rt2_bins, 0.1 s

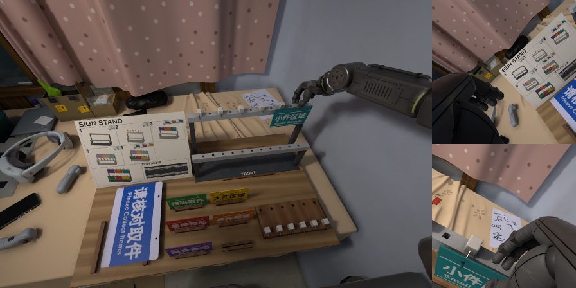R 657 -386 363, 2 23 -97, 100 -9 0, 18, tips 13 24 105, 20 54 105, 5 56 106, -9 34 55, -18 33 49. L 267 385 582, 0 0 -100, -100 0 0, 81, tips 13 10 103, 18 -89 104, 3 -90 105, -11 -90 102, -24 -88 86. Base. Head -8 50. Camera 130 -11 821, 63 -9 -77, -14 -99 0

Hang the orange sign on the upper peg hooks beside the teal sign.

0 111 134 124 128 128 128 190 128 128 128 128 128 128 128 128 128 128 128 128 128 128 128 128 128 128 128 128 128 0 128 128 128 128 128 128 128 128 128 128 128 128 128 128 128 128 128 128 128 128
